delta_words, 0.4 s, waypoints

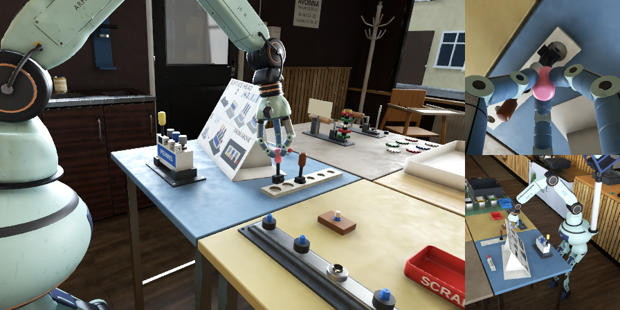R 135 255 771, 20 97 -14, -69 24 68, 15, tips 0 -13 145, 13 8 146, -15 9 146. Base. Camera 378, 1 33 94, 100 -4 0

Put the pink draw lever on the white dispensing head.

R left 12 up 34 away 3 close 4t500522487i472484478m530483478 B499500500
